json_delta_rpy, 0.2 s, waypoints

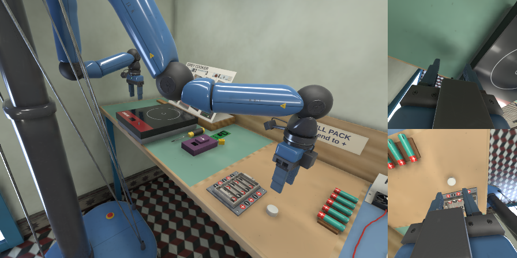R 345 -645 969, 0 1 -100, -100 6 0, 48. L 359 271 973, 0 0 -100, 26 -96 0, 60. Base. Camera -108 -770 1295, 61 66 -43, 76 -65 7

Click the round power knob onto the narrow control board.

{"right": {"position": {"x": 1.9, "y": -0.3, "z": -19.3}}, "left": {"position": {"x": 0.1, "y": -0.6, "z": 0.1}}, "base": {"forward": -0.2, "left": 0.3, "turn_left": 0.0}}
